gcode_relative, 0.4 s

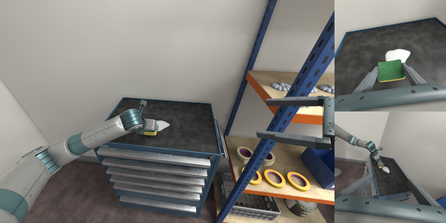R 523 -249 300, 51 77 -39, 86 -43 27, 128. L 696 192 48, 68 -1 -74, -2 -100 0, 86. Camera 142 11 572, 80 11 -59, 14 -99 0

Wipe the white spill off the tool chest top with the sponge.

T2 G91 G1 X-1.1 Y-1.8 Z-0.3 A0.0 B0.0 C0.0 S85.0
